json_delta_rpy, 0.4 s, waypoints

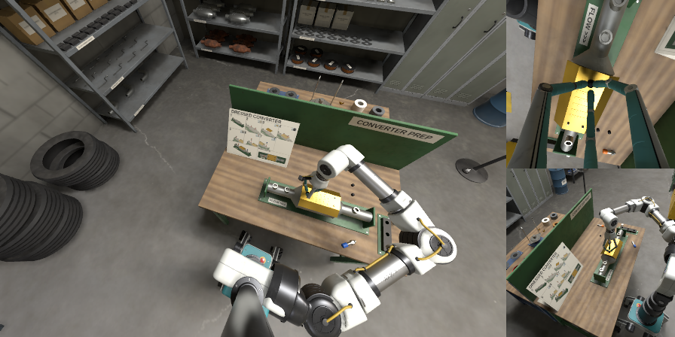R 473 -117 170, 0 0 -100, 100 -9 0, 12, tips 0 -13 199, 10 6 200, -11 7 199. Base. Camera 97 19 991, 41 19 -89, 41 -91 0

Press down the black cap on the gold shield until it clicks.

{"arm": {"position": {"x": 0.0, "y": 0.1, "z": -0.1}, "grip": 0.00, "thumb": {"thumb_x": 0.0, "thumb_y": 6.7, "thumb_z": 0.0}, "index": {"index_x": -8.0, "index_y": -4.4, "index_z": 0.0}, "middle": {"middle_x": 6.5, "middle_y": -4.5, "middle_z": 0.0}}, "base": {"forward": -0.1, "left": -0.1, "turn_left": 0.0}}
